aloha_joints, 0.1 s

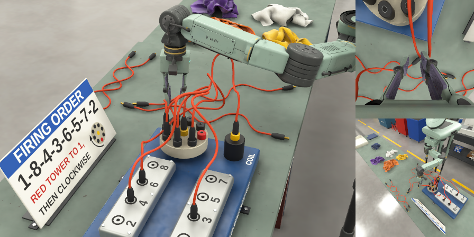R joints -78 103 83 82 81 100 -115, 681 352 121, -2 6 -100, 94 35 0, 28. Torso joints 620. Base. Camera 138 1489 911, 35 -75 -57, -90 -43 0
[-1.368, 1.805, 1.453, 1.428, 1.410, 1.747, -2.008, 0.23, 0.620, 0.000, 0.000, 0.000]

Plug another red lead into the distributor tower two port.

[-1.356, 1.800, 1.443, 1.422, 1.430, 1.749, -1.672, 0.23, 0.620, 0.000, 0.000, 0.000]
